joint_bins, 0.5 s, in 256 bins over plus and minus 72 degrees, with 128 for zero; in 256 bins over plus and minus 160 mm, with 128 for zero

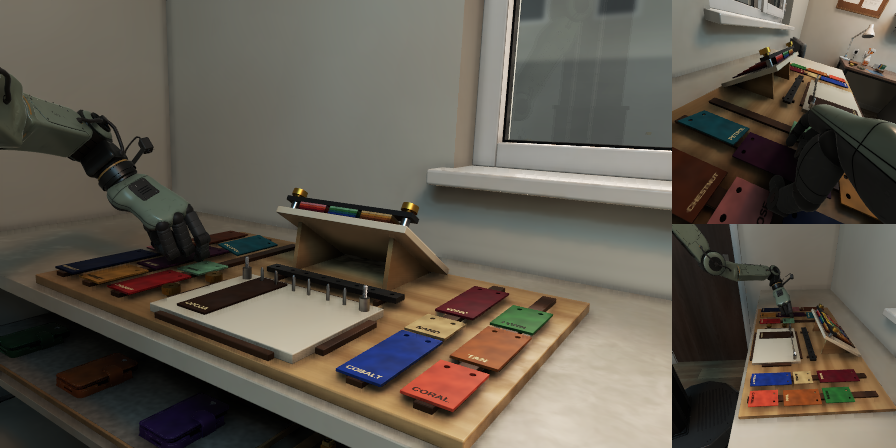R joints -18 24 57 -42 -90 137, 645 13 24, 36 -11 -93, -31 -95 0, 35, tips 21 19 135, 20 94 136, 8 52 89, -14 49 79. Torso joints 762. Camera -167 -533 277, 93 31 -20, 32 -95 3

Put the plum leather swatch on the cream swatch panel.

128 129 126 128 129 129 70 129 131 123 129 125 123 128 128 128 128 128 128 128
